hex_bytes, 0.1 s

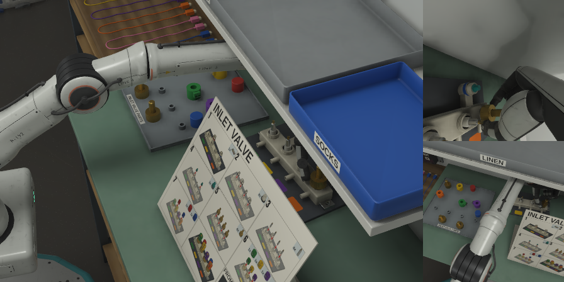R 210 1062 1041, -14 87 -48, 95 -3 -32, 19, tips 21 37 177, 21 93 178, 9 63 90, -13 60 80, -31 59 72. Base. Camera 1130, -2 68 74, 100 3 0

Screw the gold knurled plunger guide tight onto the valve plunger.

8077FA8047367696DACF58017E28018008288018027F68367FB7ED8227F67FF80C800800800
